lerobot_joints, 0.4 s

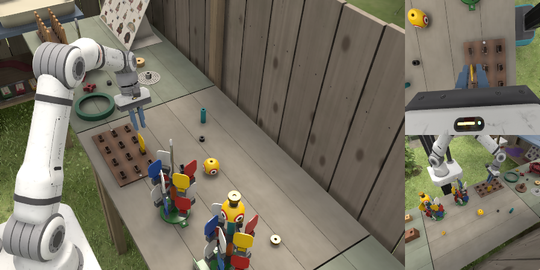R joints -43 35 92 -15 68 143, 480 323 1015, -1 -34 -94, -100 4 0, 15. Torso joints 541. Base. Camera 98 -665 1939, 40 61 -68, 84 -54 1
{"j1.pos": -43.2, "j2.pos": 35.1, "j3.pos": 91.6, "j4.pos": -14.8, "j5.pos": 68.2, "j6.pos": 142.6, "grip.pos": 14, "t1.pos": 540.5, "forward.pos": 0.0, "left.pos": 0.0, "turn_left.pos": 0.0}

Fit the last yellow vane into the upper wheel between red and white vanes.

{"j1.pos": -44.5, "j2.pos": 43.5, "j3.pos": 89.3, "j4.pos": -15.7, "j5.pos": 62.7, "j6.pos": 144.7, "grip.pos": 14, "t1.pos": 540.6, "forward.pos": 0.0, "left.pos": 0.0, "turn_left.pos": 0.0}
